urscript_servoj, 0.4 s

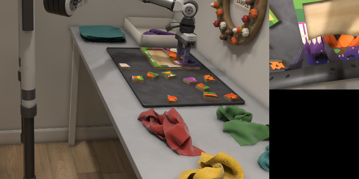R joints -53 93 99 84 86 82 145, 808 112 54, 0 0 -100, -8 100 0, 58. Torso joints 594. Base. Camera 53 -1532 663, 29 87 -41, 96 -27 11
servoj([-0.9199, 1.6224, 1.7249, 1.4687, 1.4991, 1.4266, 2.5221])
rq_move(121)
set_torso([0.594])
set_base([0.000, 0.000, 0.0000])

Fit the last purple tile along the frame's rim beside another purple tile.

servoj([-0.8123, 1.6447, 1.7157, 1.5856, 1.4949, 1.4274, 2.2139])
set_base([0.000, 0.000, -0.0001])
